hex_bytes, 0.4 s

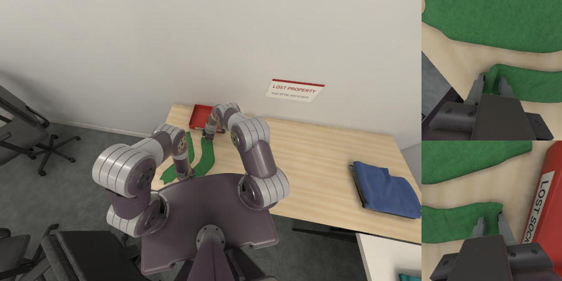R -27 882 491, -18 98 -1, -13 -1 99, 30. L -134 884 206, 0 100 1, 71 0 70, 35. Base. Camera 1658, 0 88 48, 100 0 0

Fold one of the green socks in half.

7FB7E97F1800800800BFA8088157FF8057E97FEB40800800800
